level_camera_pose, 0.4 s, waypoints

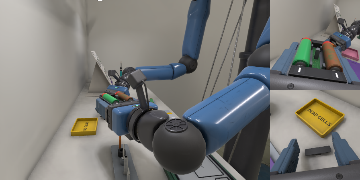R -111 238 613, -40 56 -73, -88 -1 47, 64. L -52 134 400, -53 0 85, 85 0 53, 63. Base. Camera 277, 1 24 97, 100 -3 0
R472560403460556427412499547064 L487533350447500585585500553063 B500500500

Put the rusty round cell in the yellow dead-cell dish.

R481539393437514424423495563075 L487533350447500585585500553052
